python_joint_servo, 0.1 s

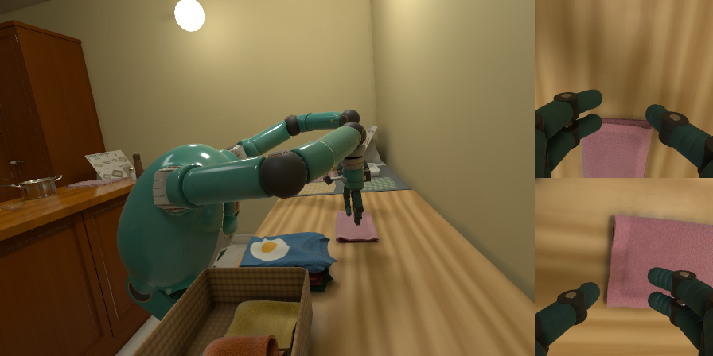R joints 119 50 -68 89 99 -92 -33, 546 -52 864, -2 11 -99, -16 98 11, 40, tips 0 -29 146, 12 28 147, -12 28 147. L joints 136 76 -95 90 -69 89 40, 561 265 900, -2 -1 -100, 100 -1 -2, 36, tips 0 27 145, 12 -26 147, -12 -26 147. Torso joints 321. Base. Camera 512 -887 1156, -24 95 -18, 97 22 -12
right.servo_j([2.083, 0.879, -1.193, 1.557, 1.727, -1.610, -0.570])
right.gripper.move(0.040)
right.move_thumb(0.000, -0.029, 0.146)
right.move_index(0.012, 0.028, 0.147)
right.move_middle(-0.012, 0.028, 0.147)
left.servo_j([2.371, 1.328, -1.663, 1.572, -1.210, 1.549, 0.703])
left.gripper.move(0.036)
left.move_thumb(0.000, 0.027, 0.145)
left.move_index(0.012, -0.026, 0.147)
left.move_middle(-0.012, -0.026, 0.147)
torso.move(0.321)
base.move(0.000, 0.000, 0.000)

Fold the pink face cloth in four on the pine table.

right.servo_j([2.074, 0.883, -1.194, 1.581, 1.714, -1.596, -0.464])
right.move_thumb(0.000, -0.030, 0.146)
left.servo_j([2.373, 1.353, -1.664, 1.595, -1.227, 1.547, 0.702])
left.gripper.move(0.037)
left.move_middle(-0.012, -0.027, 0.147)
